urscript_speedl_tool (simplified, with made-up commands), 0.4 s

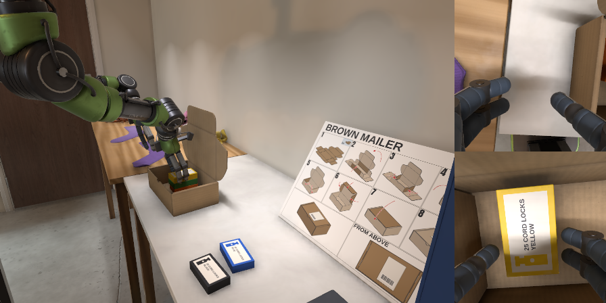R -169 376 876, 17 98 12, 53 2 -85, 62, tips 0 -40 145, 12 39 147, -12 39 147. L -290 321 1013, 26 97 3, 49 -10 -86, 40, tips 0 29 145, 12 -28 147, -12 -28 147. Base. Camera 1222, 0 32 95, 100 1 0

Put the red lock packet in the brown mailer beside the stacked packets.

right: speedl(in_tool([0.009, 0.053, -0.104, -0.04, -0.02, 0.36]), a=5)
right: rq_move(87)
right: set_thumb([0.000, -0.026, 0.000])
right: set_index([0.000, 0.029, 0.000])
right: set_middle([0.000, 0.029, 0.000])
left: speedl(in_tool([0.000, 0.000, 0.000, 0.00, 0.00, 0.00]), a=5)
left: rq_move(173)
left: set_thumb([0.000, 0.000, 0.000])
left: set_index([0.000, 0.000, 0.000])
left: set_middle([0.000, 0.000, 0.000])
set_base([0.000, 0.000, 0.000])
